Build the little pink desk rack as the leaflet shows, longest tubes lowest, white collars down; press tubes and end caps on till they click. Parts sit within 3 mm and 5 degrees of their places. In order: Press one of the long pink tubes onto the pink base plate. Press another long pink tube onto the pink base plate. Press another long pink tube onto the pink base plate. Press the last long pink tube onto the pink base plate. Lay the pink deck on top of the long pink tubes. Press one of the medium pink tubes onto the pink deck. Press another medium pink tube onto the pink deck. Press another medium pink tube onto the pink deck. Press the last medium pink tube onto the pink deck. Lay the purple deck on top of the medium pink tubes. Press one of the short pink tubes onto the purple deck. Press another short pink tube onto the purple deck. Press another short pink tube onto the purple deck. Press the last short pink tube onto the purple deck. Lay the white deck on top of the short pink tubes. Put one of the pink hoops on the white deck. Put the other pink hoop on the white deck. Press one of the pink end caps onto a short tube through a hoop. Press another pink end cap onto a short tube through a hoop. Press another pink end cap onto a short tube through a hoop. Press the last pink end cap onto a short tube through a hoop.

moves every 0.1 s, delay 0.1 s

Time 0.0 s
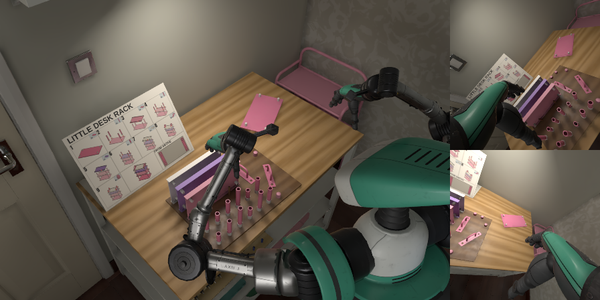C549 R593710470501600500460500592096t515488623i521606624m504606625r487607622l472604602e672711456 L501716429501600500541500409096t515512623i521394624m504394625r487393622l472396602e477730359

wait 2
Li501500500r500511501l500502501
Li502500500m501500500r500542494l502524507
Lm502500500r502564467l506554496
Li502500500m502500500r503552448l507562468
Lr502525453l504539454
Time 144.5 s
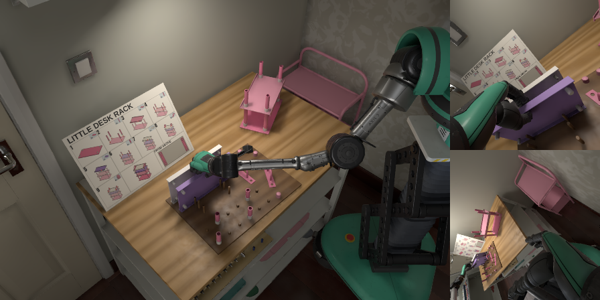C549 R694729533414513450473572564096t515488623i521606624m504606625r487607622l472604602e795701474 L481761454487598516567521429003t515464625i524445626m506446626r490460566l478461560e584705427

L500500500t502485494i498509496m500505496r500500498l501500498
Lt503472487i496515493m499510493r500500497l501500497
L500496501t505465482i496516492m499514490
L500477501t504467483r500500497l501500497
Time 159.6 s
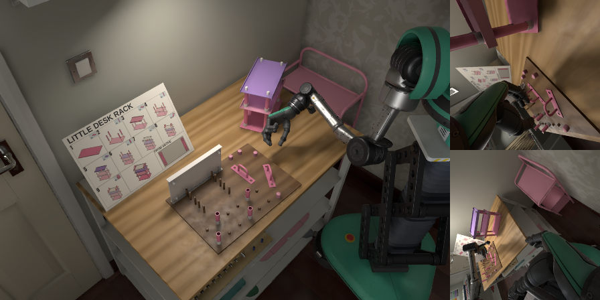C549 R694729533414512450473572564096t515488623i521606624m504606625r487607622l472604602e795701474 L544765490482549414586466463029t515476624i524431625m507431625r490460566l479461560e610726446

L485504476507481504500
L486503478506483504500
L491502486504489502500
hold
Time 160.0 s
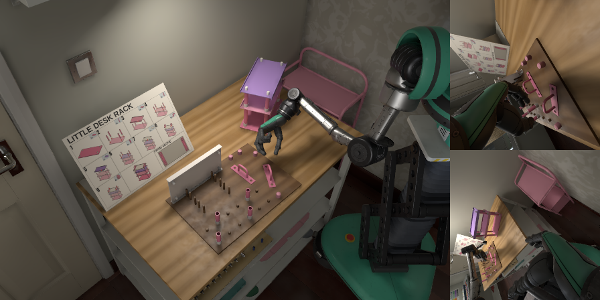C549 R694729533414513450473572564096t515488623i521606624m504606625r487607622l472604602e795701474 L539767480501556417595473483029t515476624i524431625m507431625r490460566l479461560e611726448

L500500499
hold
L499499498500499501500
L494500491503493502500
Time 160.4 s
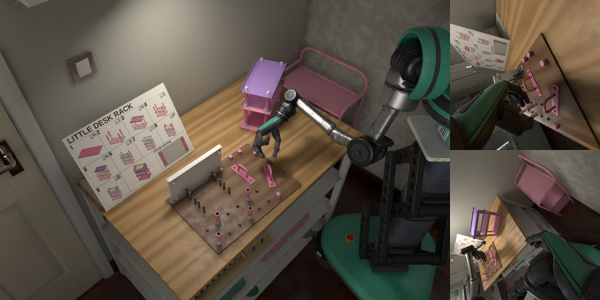C549 R694729533414512450473572564096t515488623i521606624m504606625r487607622l472604602e795701474 L538767480503557418595474485029t515476624i524431625m507431625r490460566l479461560e611726447

L488502483505486504500
L486502478507482505500
L486501477507482505500
L487501478508482505500
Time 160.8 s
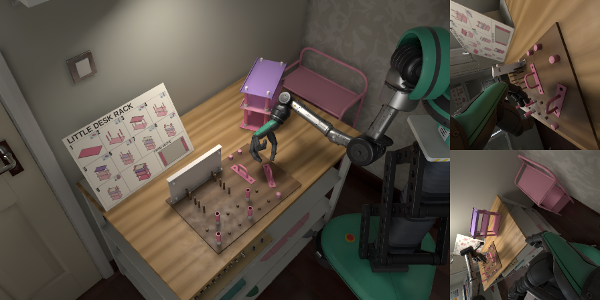C549 R694729533414513450473572564096t515488623i521606624m504606625r487607622l472604602e795701474 L534768473515563424598479502029t515476624i524431625m507431625r490460566l479461560e610727449

L487500479507482506500
L487500480507482506500
L487499480507483507500
L488499481507483507500
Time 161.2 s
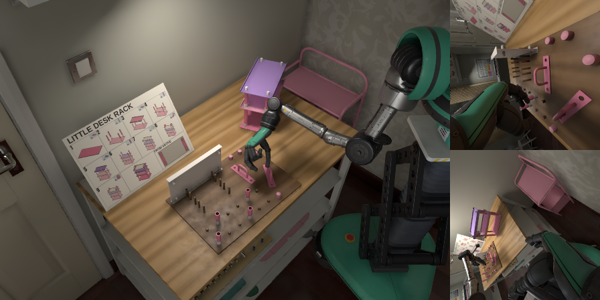C549 R694729533414512450473572564096t515488623i521606624m504606625r487607622l472604602e795701474 L530768465528572437596485525029t515476624i524431625m507431625r490460566l479461560e608727451

L489498482507483508500
L490498483507482508500
L491498483507483508500
L492498484506483509500
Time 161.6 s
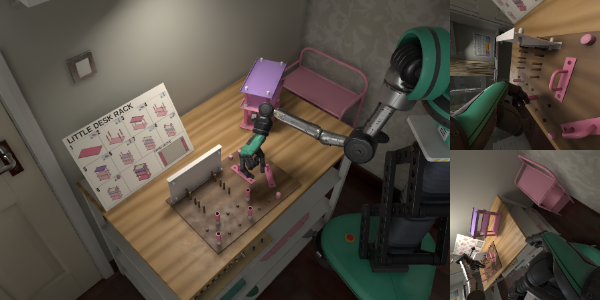C549 R694729533414513450473572564096t515488623i521606624m504606625r487607622l472604602e795701474 L526768458534581453588491547029t515476624i524431625m507431625r490460566l479461560e607726453

L492498485506483509500
L493497487506483510500
L494497488506484510500
L495497489506484510500
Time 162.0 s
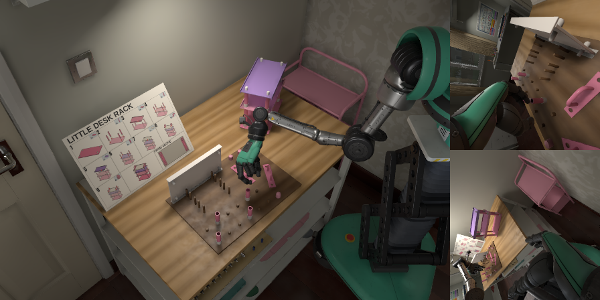C549 R694729533414513450473572564096t515488623i521606624m504606625r487607622l472604602e795701474 L523768453532589468574497567029t515476624i524431625m507431625r490460566l479461560e606726455

L495497489505484511500
L496497490504484511500e500500502
L497497492504484511500
L498497493504484512500
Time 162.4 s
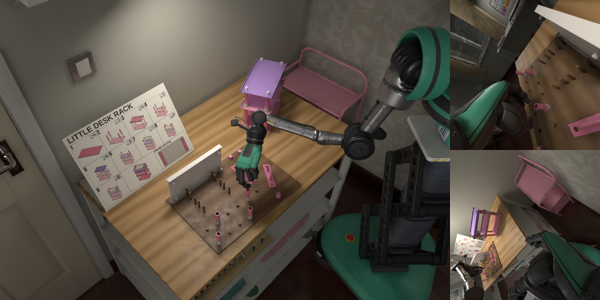C549 R694729533414513450473572564096t515488623i521606624m504606625r487607622l472604602e795701474 L520767449524595482557501582029t515476624i524431625m507431625r490460566l479461560e606727457

L499498494504484512500
L500498495504484512500
L499498497503484513500
L500501498502485513500
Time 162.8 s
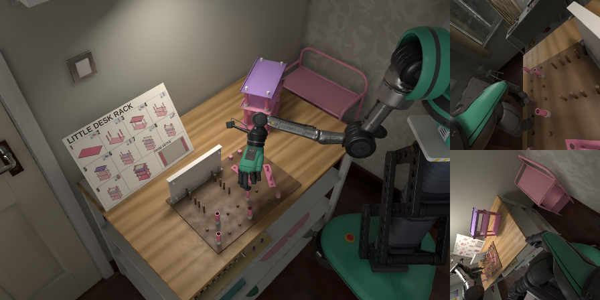C549 R694729533414513450473572564096t515488623i521606624m504606625r487607622l472604602e795701474 L519766448510599492537504593029t515476624i524431625m507431625r490460566l479461560e609727460

L501504498502487511500
L501507499501492507500
L500508500
L500507500
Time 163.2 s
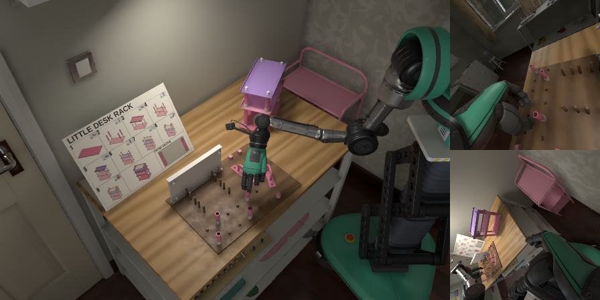C549 R694729533414512450473572564096t515488623i521606624m504606625r487607622l472604602e795701474 L519768447498600494521506598029t515476624i524431625m507431625r490460566l479461560e611728462

L500504500
hold
hold
hold
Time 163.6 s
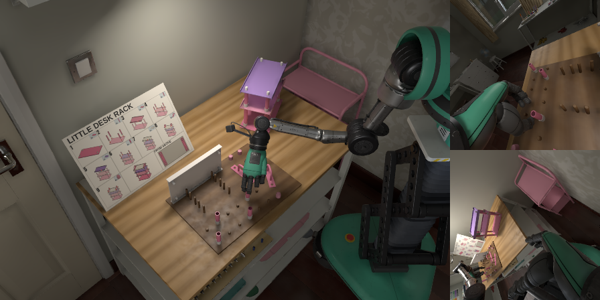C549 R694729533414512450473572564096t515488623i521606624m504606625r487607622l472604602e795701474 L519770447498600494521506597029t515476624i524431625m507431625r490460566l479461560e611728462

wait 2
L500507500t500498500i500499501m500501500
L501514501t500494499i500501500m500503499r500500499l500500499
L501520501t500497500i500503500m500503500r500500501l500499500
L500521501t500496499i500502499m500502499r499500500
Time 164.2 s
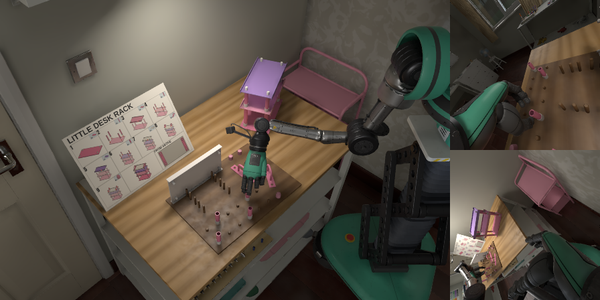C549 R694729533414513450473572564096t515488623i521606624m504606625r487607622l472604602e795701474 L519774447498600494521506597025t515472624i524431625m506433625r490460565l479461559e611728463

L500522500t500501501i500501501m500500501r500500501l500500501
L500521500t500499500i499500500m500501500l500501500
L500513500t500494499i499503500m500503500r500500498l500500498
L500505500t500501500i500501500m499500500r499500500l501500500
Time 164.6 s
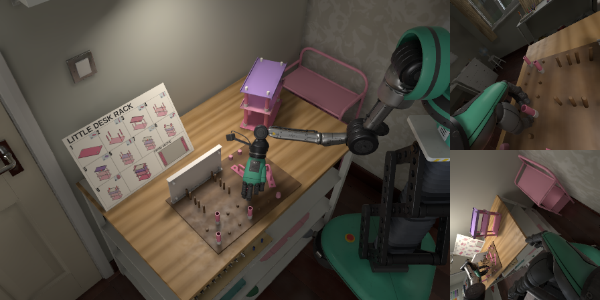C549 R694729533414513450473572564096t515488623i521606624m504606625r487607622l472604602e795701474 L519783448498600494521506597023t515472624i523433625m506434625r490460566l479461560e611728463

Lm500499500r500500501
Lt500501501i501501500m500502500r500500501l500500501
Lt500497500i500505500m500504500
Lt500496500
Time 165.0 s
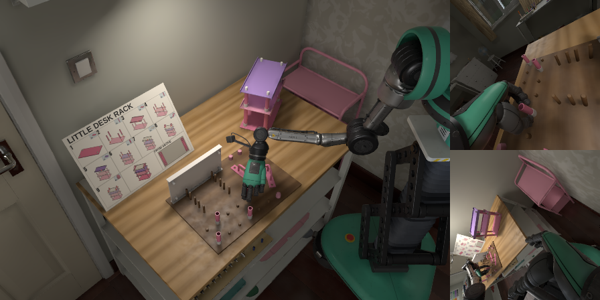C549 R694729533414512450473572564096t515488623i521606624m504606625r487607622l472604602e795701474 L519783448498600494521506597021t515471624i524435625m506436625r490460566l479461560e611728463

Lt500496500i500505500m500504500
Lt500497500i500505500m500505500
Lt500497500i500505500
Lt500501500i500501500m500505500
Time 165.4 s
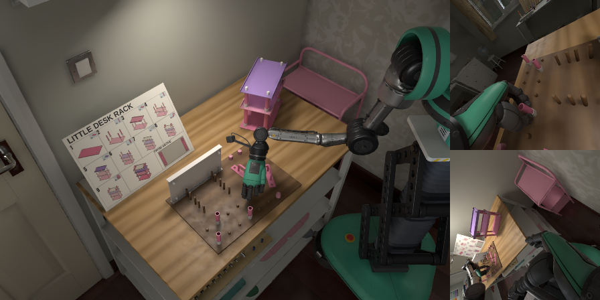C549 R694729533414513450473572564096t515488623i521606624m504606625r487607622l472604602e795701474 L519783448498600494521506597011t515467624i524441626m506441625r490460566l478461560e611728463

Lm500505500
Lt500497499i499503499m500501499
Lt501490497i499506498m500501498r500500498l501500499
L500496500r500500497l501500497
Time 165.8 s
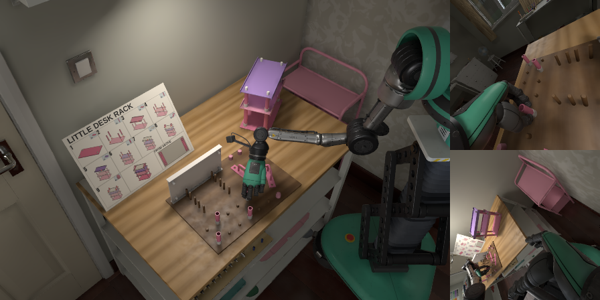C549 R694729533414512450473572564096t515488623i521606624m504606625r487607622l472604602e795701474 L519783448498600494521506597010t515468624i524442626m506444625r490460566l478461560e611728463

L500479501502503500500t501492498i499504499m500502499
L500460502505506500500t501491498i499505499m500503499r500500497l501500497e506502493
L499450505508511500500t501491498m500504499r500500497l501500497
L497449511510515500500t501490497i499507497m500505498
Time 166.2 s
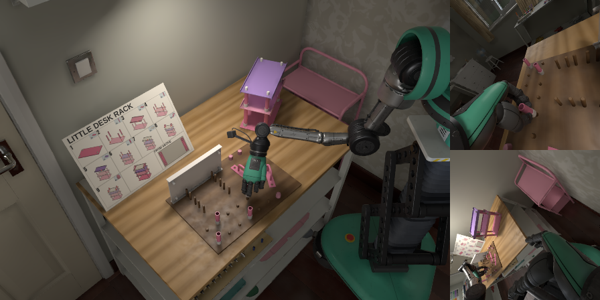C549 R694729533414512450473572564096t515488623i521606624m504606625r487607622l472604602e795701474 L519772448498600499527502596008t515466624i524442626m506443625r490460562l479461556e613728461

L495452519510517500500t502488497i498508497r500500497l500500498
L494456527510518500500t502487496i498508497m499506497l500500498
L494460536509518500500r500499497l500500498
L494463542509518501500l500499498e488497506
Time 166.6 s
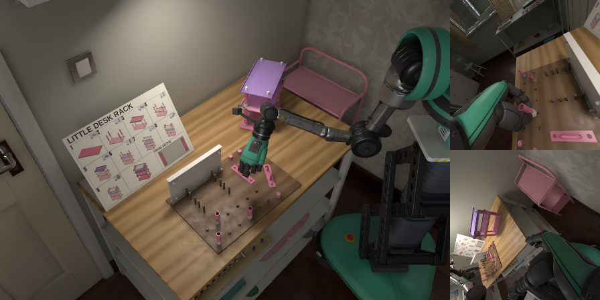C549 R694729533414512450473572564096t515488623i521606624m504606625r487607622l472604602e795701474 L517753457499599513549489586007t515465624i524443626m506444625r490460559l479461553e611728462

L495467548507517501500t502489497m500504499e487496508
L496471550506517501500t502488496m500504498r500499499
L498475553505516501500t502489497l500499499
L500478554504515501500t502488496r499499499
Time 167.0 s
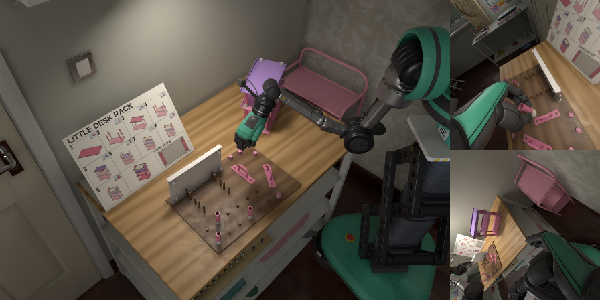C549 R694729533414513450473572564096t515488623i521606624m504606625r487607622l472604602e795701474 L515740477502597522569483571007t515465624i524443626m506444625r490459557l479460552e606726466

L502480556503514502500t501489496r499499499l500499499
L503481556502514502500t502488496
L504483556502513502500t502487496i498509497r500498499e490495515
L506485557501513502500
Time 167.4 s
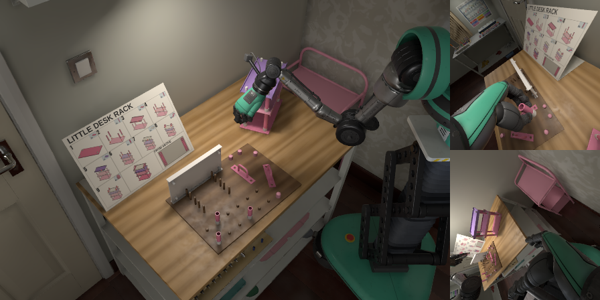C549 R694729533414512450473572564096t515488623i521606624m504606625r487607622l472604602e795701474 L516732500504597525582483555007t515465624i524443626m506444624r490458556l478459551e602724473

L507487557500512502500
L508486557499512503500
L510487558499511503500
L511488558498511503500
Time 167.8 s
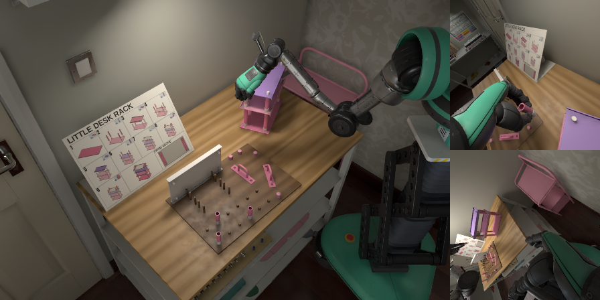C549 R694729533414513450473572564096t515488623i521606624m504606625r487607622l472604602e795701474 L519726524504597523591487540007t515465624i524443626m506444624r490457556l478459551e599721482

L513489558498510503500
L513490557497510503500
L514491557496510504500e494485524
L515492558495510504500e494483525
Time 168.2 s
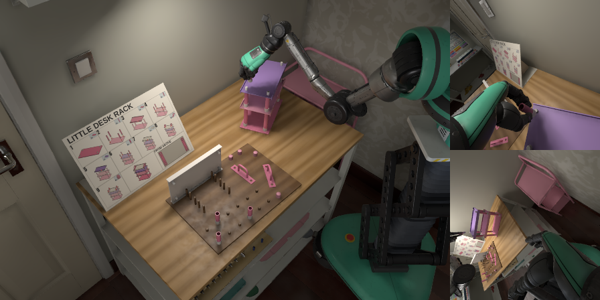C549 R694729533414513450473572564096t515488623i521606624m504606625r487607622l472604602e795701474 L524722547503598518596492527007t515465624i524443626m506444624r490457556l478459551e596715492

L517492558495509504500
L518494558494508504500
L519496559492508505500
L519498558491507505500
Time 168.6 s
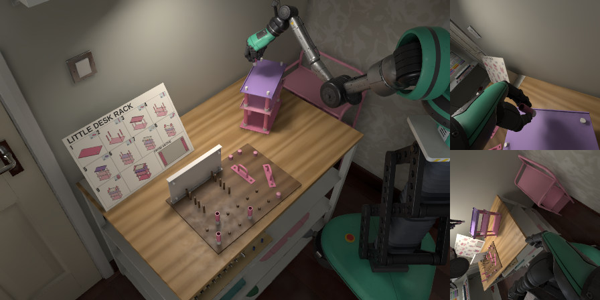C549 R694729533414513450473572564096t515488623i521606624m504606625r487607622l472604602e795701474 L531719570499600508599500516007t515465624i524443626m506444624r490457556l478459551e596706505

L518505553493505504500
L516513545497502503500
L511516528499501501500
L505514511
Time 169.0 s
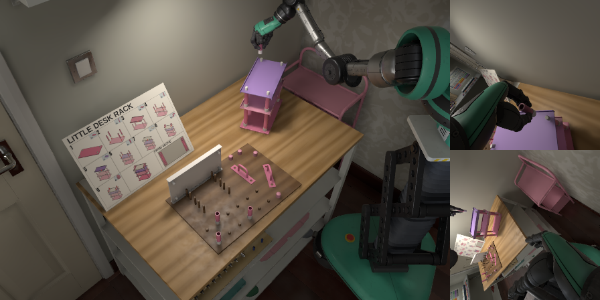C549 R694729533414512450473572564096t515488623i521606624m504606625r487607622l472604602e795701474 L537722590494600499599506510007t515465624i524443626m506444624r490457556l478459551e599695517

L500510501
L500506499t501492498i499507498m500502500
hold
L500501500i499507497
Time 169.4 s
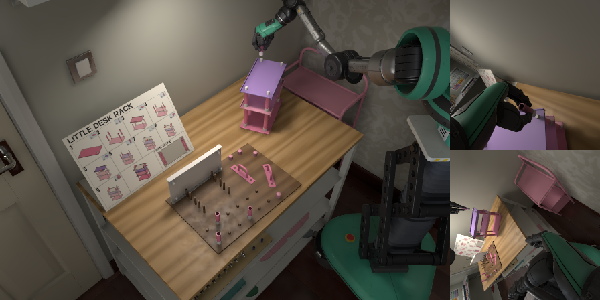C549 R694729533414513450473572564096t515488623i521606624m504606625r487607622l472604602e795701474 L538725591494600499599506510007t515466624i524443626m506443625r490457556l478459551e599696516

hold
hold
hold
L501505499
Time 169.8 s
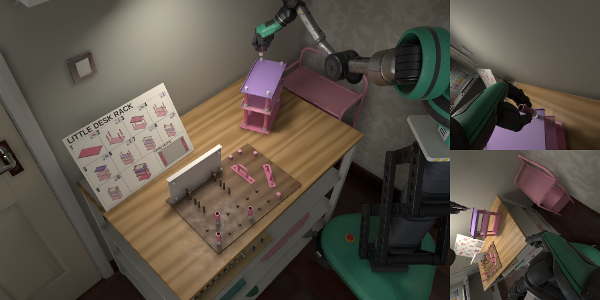C549 R694729533414512450473572564096t515488623i521606624m504606625r487607622l472604602e795701474 L538726591494600499599506510007t514466624i524443625m506443625r490457556l478459551e599696516

L502509499
L502510499
L501507500
L500508500
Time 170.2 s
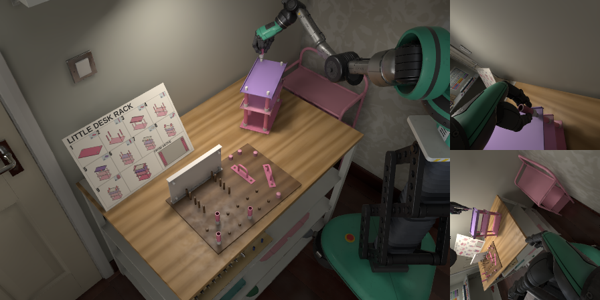C549 R694729533414512450473572564096t515488623i521606624m504606625r487607622l472604602e795701474 L538729591494600499599506510007t514466624i524443625m506443625r490457556l478459551e600697515

L500509499
L500507499
Lt503489497i498507498m500503498
Lt503488496i498508497m500504498
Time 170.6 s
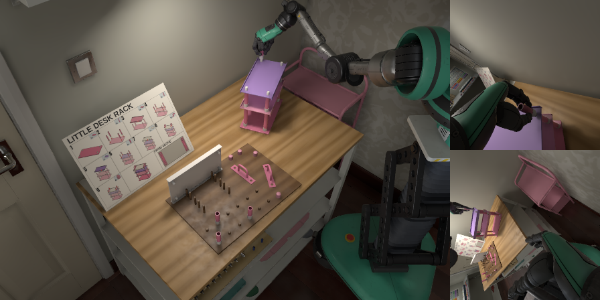C549 R694729533414512450473572564096t515488623i521606624m504606625r487607622l472604602e795701474 L538730591494600500599506510007t514465624i524443625m506444625r490457556l478459551e600698515

Lt503487496i498509497
L500503499
L500493500
L501486500
